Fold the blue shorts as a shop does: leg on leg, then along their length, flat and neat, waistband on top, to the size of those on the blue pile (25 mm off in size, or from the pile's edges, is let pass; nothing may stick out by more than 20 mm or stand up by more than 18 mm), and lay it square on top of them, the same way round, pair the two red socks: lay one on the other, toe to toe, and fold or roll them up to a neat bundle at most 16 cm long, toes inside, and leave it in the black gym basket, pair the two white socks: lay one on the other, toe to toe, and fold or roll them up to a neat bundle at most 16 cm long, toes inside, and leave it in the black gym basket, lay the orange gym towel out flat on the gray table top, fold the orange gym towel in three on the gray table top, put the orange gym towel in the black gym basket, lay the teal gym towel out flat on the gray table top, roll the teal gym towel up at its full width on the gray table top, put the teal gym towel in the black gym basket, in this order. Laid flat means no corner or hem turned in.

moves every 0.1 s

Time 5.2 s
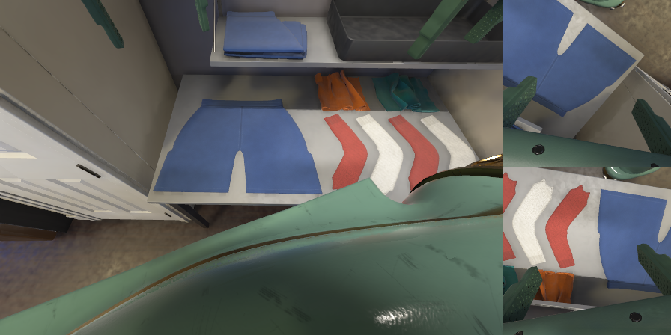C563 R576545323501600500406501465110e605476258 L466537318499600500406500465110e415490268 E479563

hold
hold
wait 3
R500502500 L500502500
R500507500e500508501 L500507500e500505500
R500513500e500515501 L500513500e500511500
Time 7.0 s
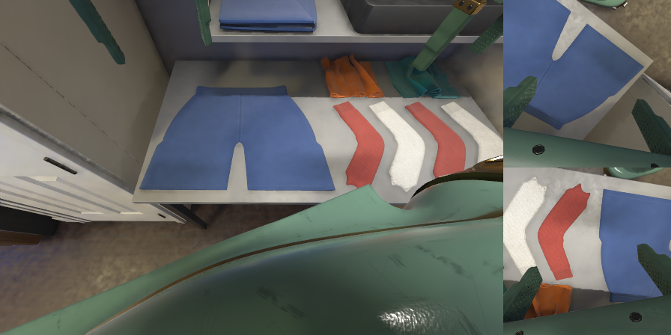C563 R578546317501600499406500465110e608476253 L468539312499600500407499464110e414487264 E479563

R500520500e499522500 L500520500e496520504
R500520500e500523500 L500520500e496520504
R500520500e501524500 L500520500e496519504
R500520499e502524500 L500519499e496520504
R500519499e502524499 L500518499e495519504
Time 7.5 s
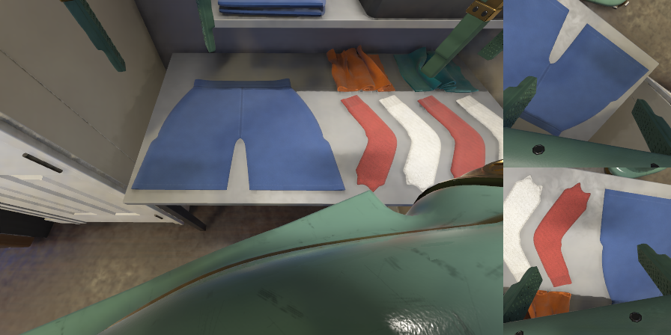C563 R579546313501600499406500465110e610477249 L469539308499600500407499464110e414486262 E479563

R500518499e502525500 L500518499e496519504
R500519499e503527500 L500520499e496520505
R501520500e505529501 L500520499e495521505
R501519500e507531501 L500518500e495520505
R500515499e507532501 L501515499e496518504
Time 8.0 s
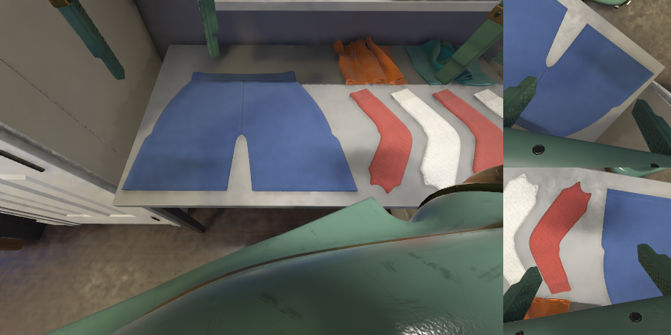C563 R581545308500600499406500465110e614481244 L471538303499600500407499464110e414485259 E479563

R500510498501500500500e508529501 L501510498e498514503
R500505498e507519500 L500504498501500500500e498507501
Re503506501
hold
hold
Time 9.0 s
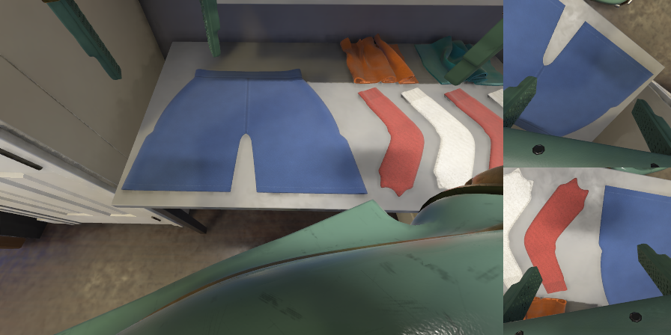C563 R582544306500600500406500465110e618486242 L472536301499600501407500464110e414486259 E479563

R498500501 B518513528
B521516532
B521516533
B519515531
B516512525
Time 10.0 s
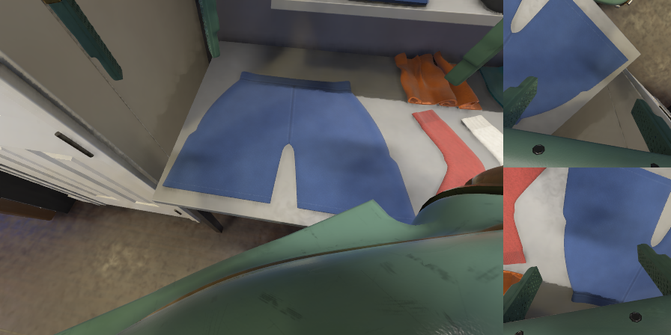C563 R582544306500600500406500465110e617486243 L472537300500600501406500465105e413486259 E479563

L495517496503505500489
L495523494504507500500
L494527492505507501490
L493530491506508501500
L493533491506509500490
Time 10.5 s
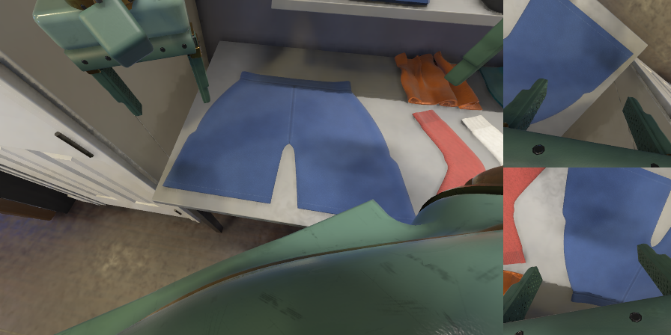C563 R582544306500600500406500465110e617486243 L469551297499599511402502478078e405493259 E479563

L493536490507510500500
L492537489507511501490
L492537489507511501500e482529503
L492537490507510501490
L492536490507510501500
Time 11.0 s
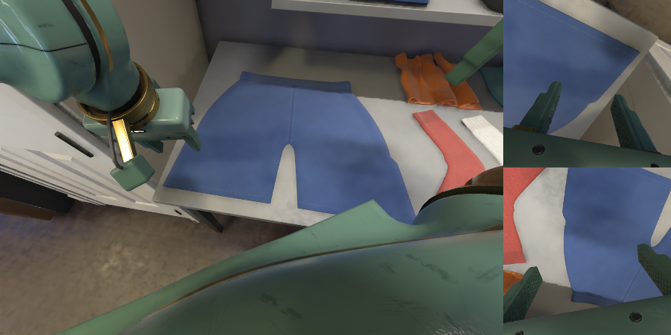C563 R582544306500600500406500465110e617486243 L464572291501597524400502498058e395507261 E479563

L493534490506510501493
L494530490506509500500
L495527491505508500494
L495524493504507500500
L496519494504505500500
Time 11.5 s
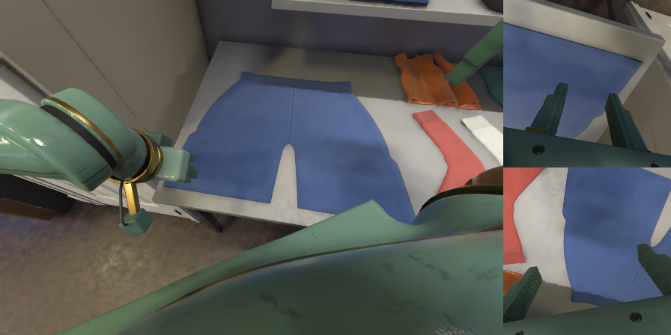C563 R582544306500600500406500465110e617486243 L461588287505594533401501514045e389521260 E479563

L498510496
L500503499501501501500
hold
L500500500500500500500
hold
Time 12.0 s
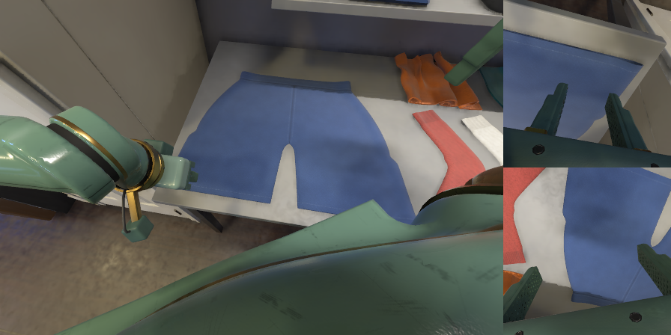C563 R582544306501600500406500465110e617486243 L461590287505594534401500516045e388524259 E479563

R500500500
R502503502500502501500 L500499499
R503506505500505503500e509512504
R503510507501506505500e514520506
R504514510501508506500e516524508
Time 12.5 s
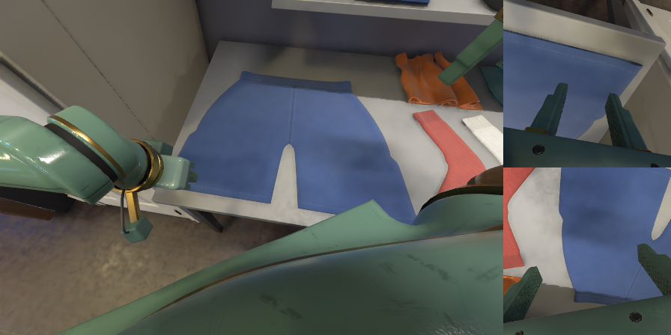C563 R583547308495600501404495472110e621490244 L461589286505594534401500516045e388524259 E479563

R503518513500510507500e518528513
R500522516500510508500e519534517
R496526519499511508500e518539522
R491530521498511508500e514541528
R485533524497511507500e511544532
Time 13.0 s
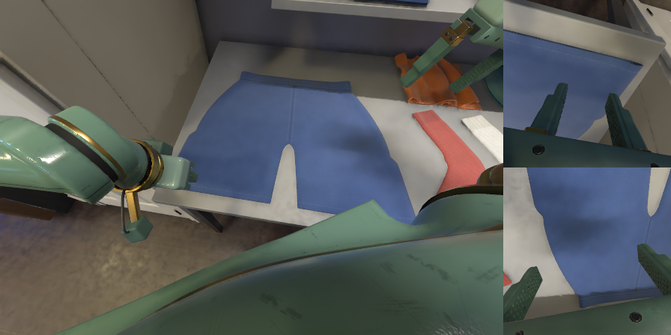C563 R581562319480598501402480492110e630510256 L461590287505594534401500516045e388524259 E479563

R477534525497510506500e505545539
R469534527497509505500e498543544
R461533527497508503500e492540548
R453531527498507501500
R448527526499506498500
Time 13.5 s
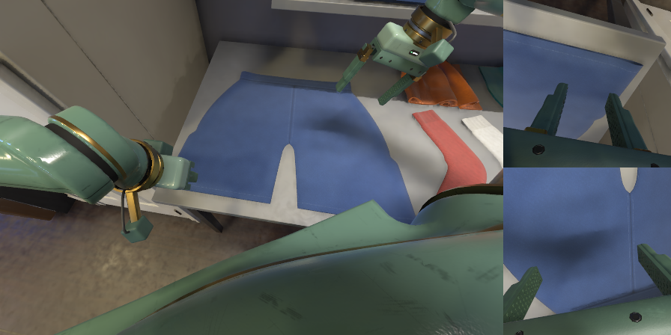C563 R560580334474597498404474509110e627532281 L461590287505594534401500516045e388524259 E479563

R444523523501505496500e467520555
R442517522504504494500e461508553
R442511521507503492500e456499550
R444507518509503491500e453494545
R447502517512502491500e450488539
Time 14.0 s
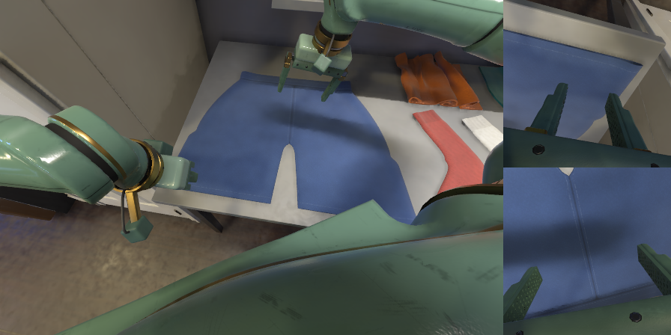C563 R529588345489599509402487514110e605537309 L461589286505594534401500516045e388523259 E479563

R452498516514502491500e453483531
R458494515516502492500e452479525
R462491514517502492500e455476519
R468489513517502494500e459476513
R472488513517501495500e464475508
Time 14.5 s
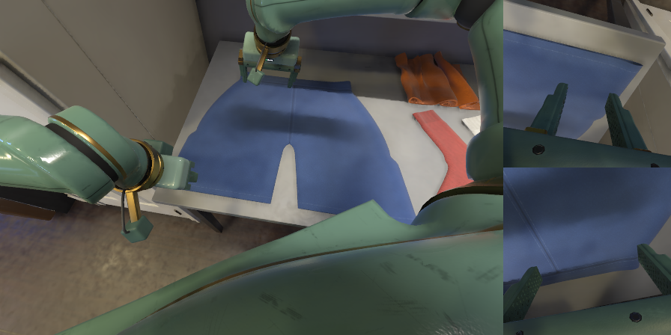C563 R508585354504593538401498515110e579525323 L461589286505594534401500516045e388523259 E479563

R477488511515501496500e467480505
R482487509513501497500e474483502
R486489507511500498500e479484500
R490492504508500498500
R495495502505500499500
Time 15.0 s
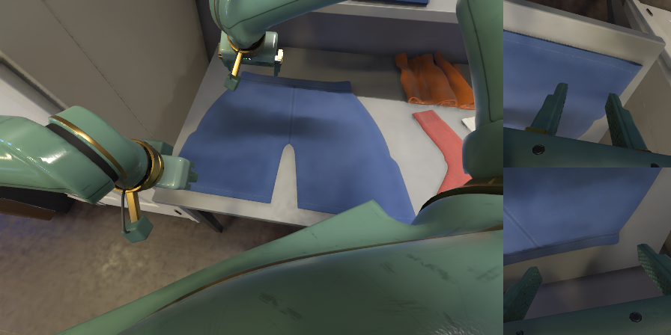C563 R500580358509583556401501516110e565516324 L461590287505594534401500516045e388524259 E479563

R498497501
hold
hold
hold
L492506503
L484512507
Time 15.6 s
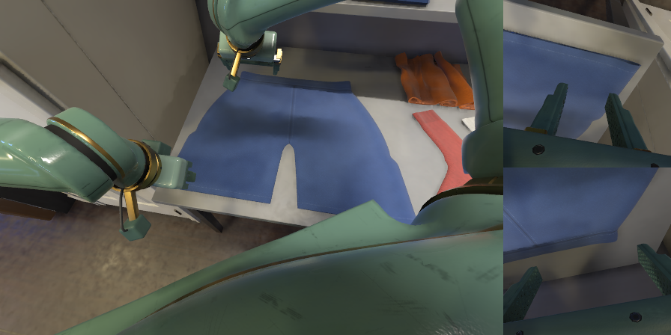C563 R500579358509582556401500516110e564516324 L459591288505594534401500516045e386525258 E479563

L481517508
L481521510
L484523510
L487524509500500500500
L492523508
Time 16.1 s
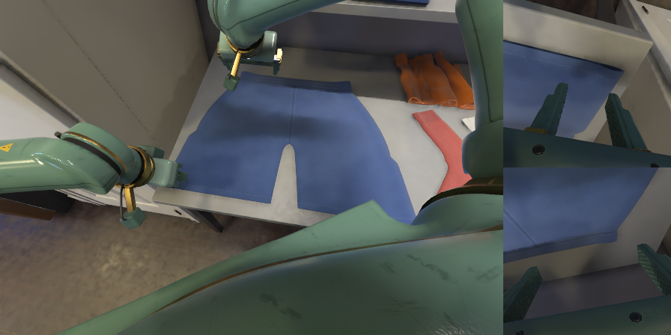C563 R500579358509582556401500516110e564516324 L450604293505594533401500516045e380536252 E479563

L496519506
L499511503
hold
L500500499
hold
hold
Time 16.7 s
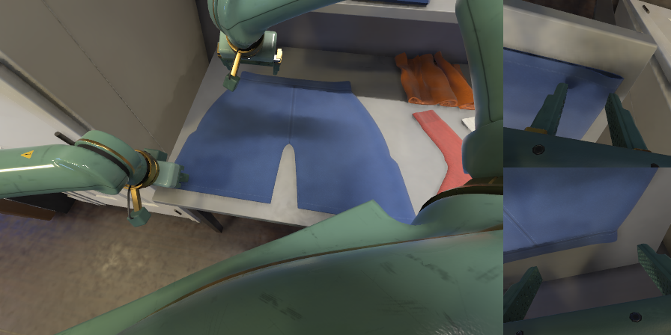C563 R500579358509582556401500516110e564516324 L449608294505594534401500516045e380540251 E479563

hold
hold
L500498499
hold
L500499500
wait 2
L500501499
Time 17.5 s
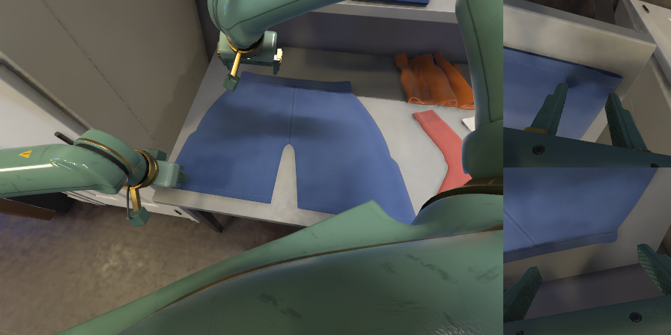C563 R500579358509582556401500516110e564516324 L449608294505594534401500516045e380540251 E479563

L500503499
L500504500
L501504500
L501503499
L500503499
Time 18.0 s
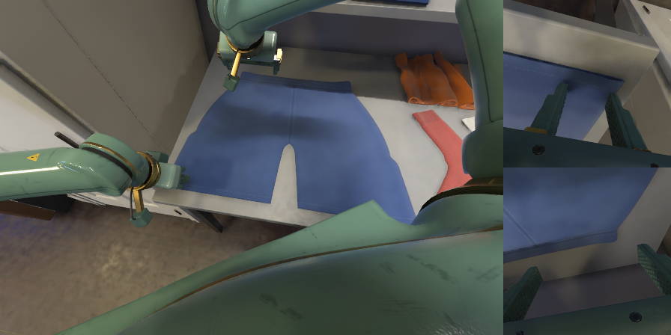C563 R500579358509582556401500516110e564516324 L449610294505594534401500516045e380541251 E479563

L500504500
L500504500
L500504499
L500499500
L500499500
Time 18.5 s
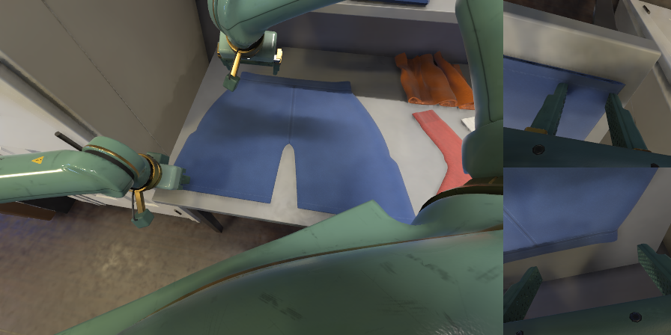C563 R500579358509582556401500516110e564516324 L449611294505594534401500516045e380542251 E479563

hold
L500500499
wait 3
L500501500
L500501500500500500494
L501501500
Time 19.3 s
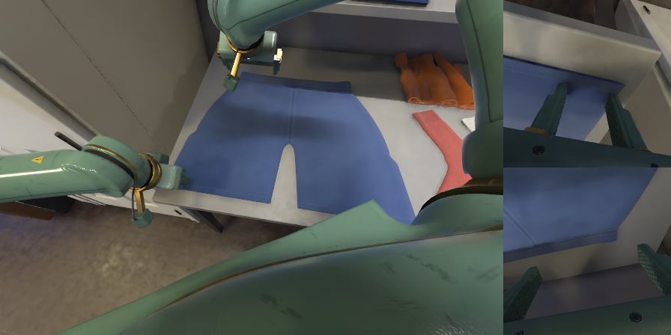C563 R500579358509582556401500516110e564516324 L449611294505594534401500516045e380542251 E479563

L502502500500500500490
L503502499
L503502499500500500493
L503502499
L502502499499500500496
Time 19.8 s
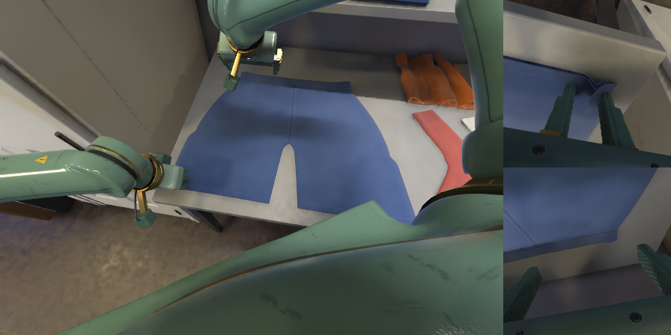C563 R500579358509582556401500516110e564516324 L450611294505594534401500516028e381543252 E479563

L503502499
L503502499500500500494
L503502499
L503502499500500500494
L503502499
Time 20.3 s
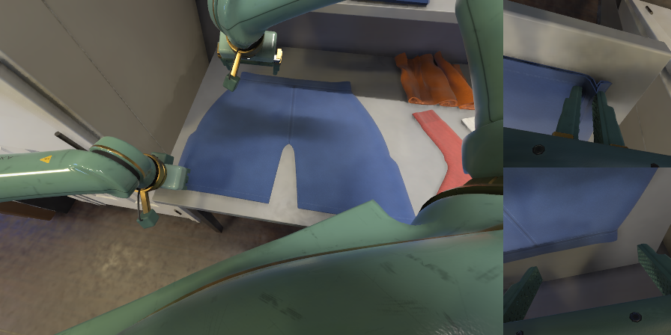C563 R500579358509582556401500516110e564516324 L452611294506594534401500516014e382543253 E479563

L503502499500500500496
L503502499
L504503499499500500494
L504502498499500500494
L504502498
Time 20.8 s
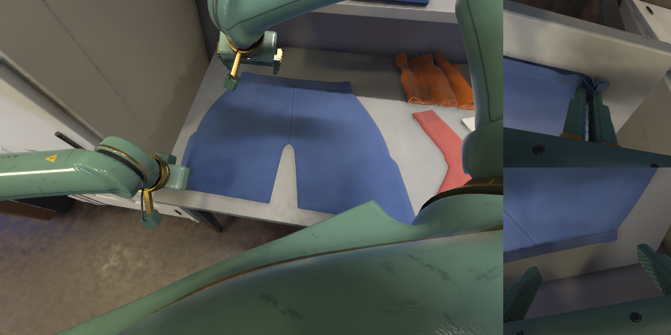C563 R500579358509582556401500516110e564516324 L453611294505594534401500516005e383543255 E479563

L503503499
L503502499
L503502499500500500490
hold
hold
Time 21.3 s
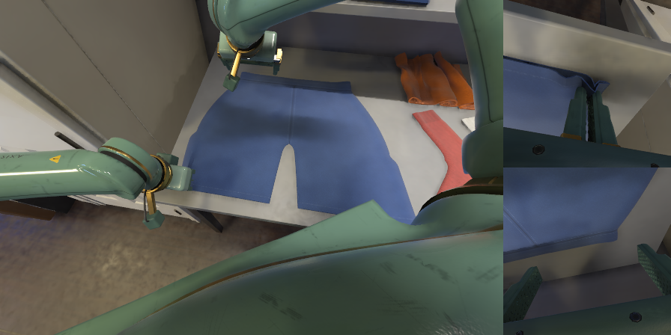C563 R500579358509582556401500516110e564516324 L454611294505594534401500516005e384543256 E479563

hold
hold
R499506506501500500489
R498513512502500500472
R497518516503500500500
R496520520504500499480
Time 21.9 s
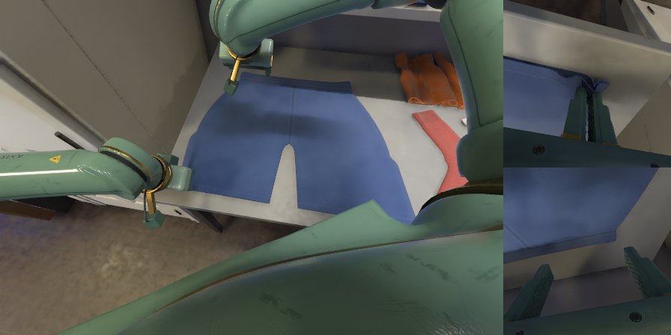C563 R499585364510580559401500516068e563520325 L454611294505594534401500516005e384543256 E479563

R495522523504500499500
R495522526504500500483
R496522528504499500500
R496521529504499500500
R497519529503500500500
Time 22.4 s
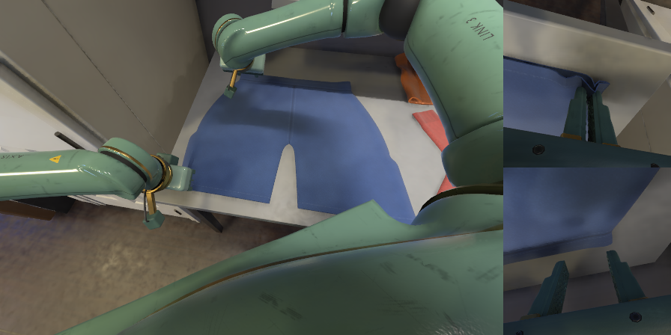C563 R496597380511576564401500516045e557530327 L454611294505594534401499516005e384543256 E479563

R498517530
R500515529
R502512527501499501500
R503509524502499501500
R502507519
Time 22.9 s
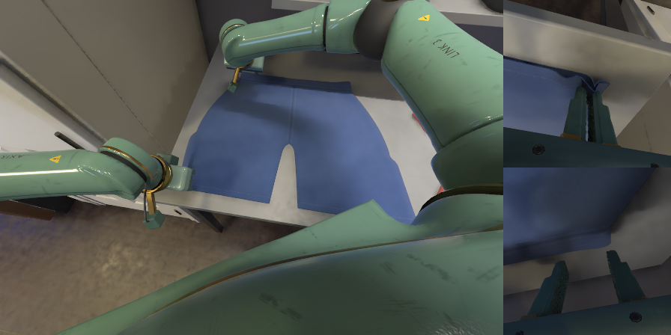C563 R497605394510575566401500516045e552539326 L454611294505594534401499516005e384543256 E479563

R501504510501500500500
hold
R500499500
Re499496500
hold
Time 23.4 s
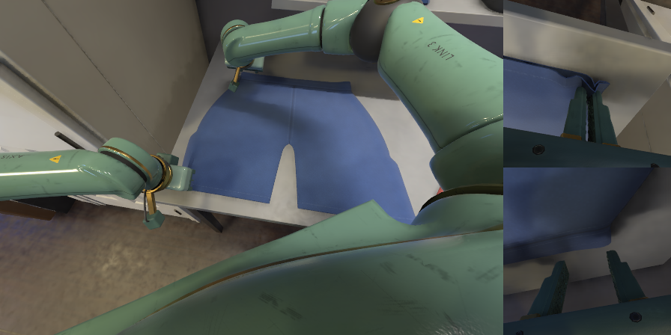C563 R497605396510574566401500516045e550539326 L454611294505594534401500516005e384543256 E479563

hold
hold
R500502500
R500504500
R500504500
R500503500
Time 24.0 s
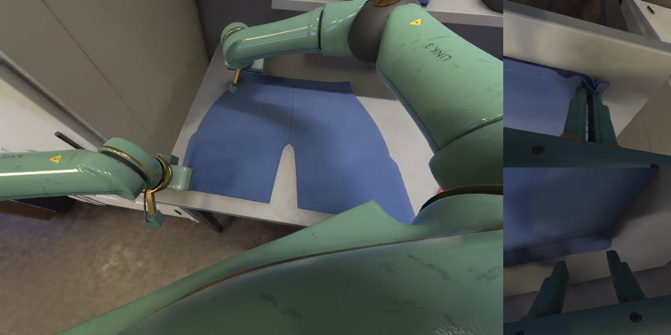C563 R497607396510574566401500516045e550540326 L454611294505594534401500516005e384543256 E479563

R500504499
R500504499
R500504500
R500504500
R500504499
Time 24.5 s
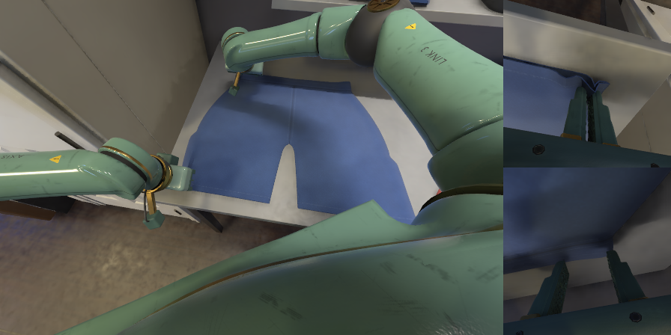C563 R497609396510574566401500516045e549541326 L454611294505594534401500516005e384543256 E479563

R500504500
R500504500
R501504500
R501504500
R501504500
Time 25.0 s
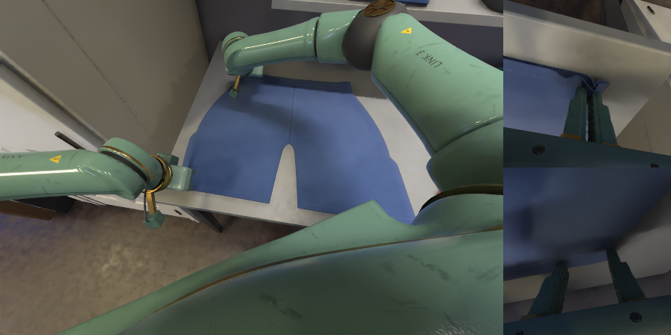C563 R497611396510574566401500516045e549543326 L454611294505594534401500516005e384543256 E479563

R500499500 L500500500
hold
R501500500
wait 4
R500501500
R501502500500500500493
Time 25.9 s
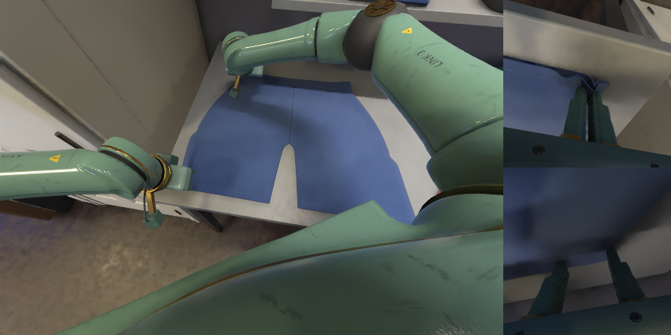C563 R497611396510574566401500516045e549543326 L454611294505594534401500516005e384543256 E479563

R502502499
R502502499500500500494
R502503500
R503503500499500500495
R503503499
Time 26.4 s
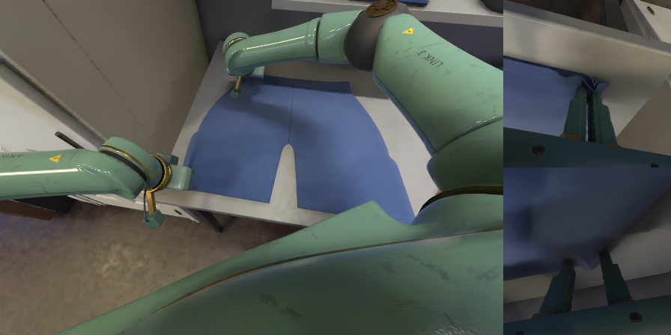C563 R498611396511574566401500516029e550543326 L454611294505594534401500516005e384543256 E479563

R503503499500500500495
R504503499
R503503499499500500494
R504503500
R503503500499500500495
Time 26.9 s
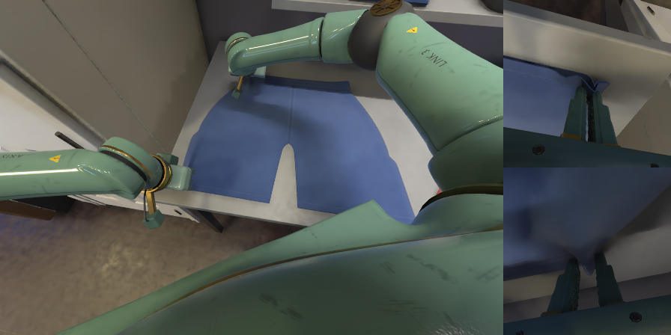C563 R499611396510574566401500516018e551543326 L454611294505594534401500516005e384543256 E479563

R504503500
R503503500500500500495
R504502499
R504503499499500500497
R503503500
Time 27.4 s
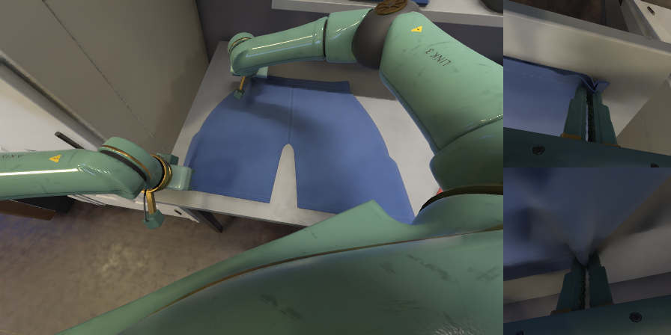C563 R501611395510574566401499516006e553542326 L454611294505594534401500516005e384543256 E479563

R503503500
R504503500
R504503500
hold
R503503500500500499500
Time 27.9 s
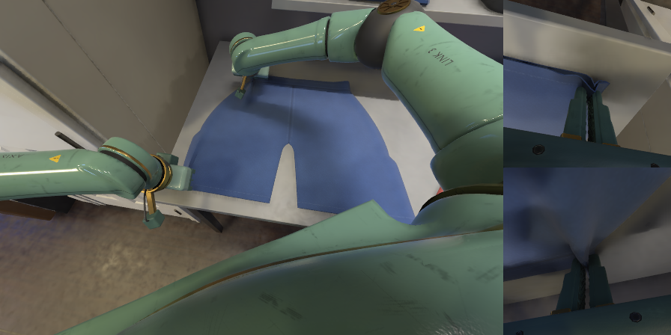C563 R501611395510574566401499516006e554542326 L454611294505594534401500516005e384543256 E479563

hold
hold
hold
R502500500 L502495499
R503497499 L504490499499500500500
